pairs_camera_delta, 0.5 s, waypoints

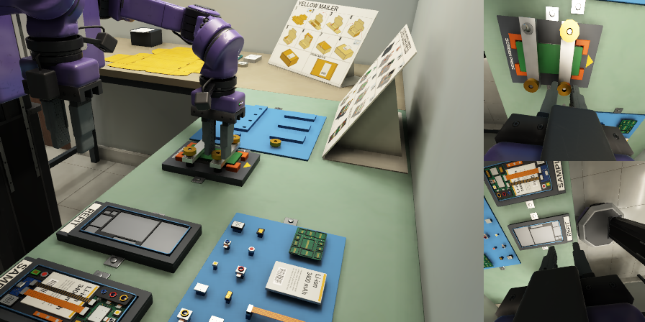R -255 -31 592, -4 89 46, -95 -18 27, 33. L -49 -23 803, -3 89 46, 91 22 -36, 27. Base. Camera 411, 4 -89 -46

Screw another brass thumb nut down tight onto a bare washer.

R: position x=+1 y=+1 z=+0 rotation rx=+0.0 ry=+0.0 rz=+0.1 | L: position x=+0 y=+3 z=+1 rotation rx=+0.5 ry=-10.9 rz=-5.6 grip=+15
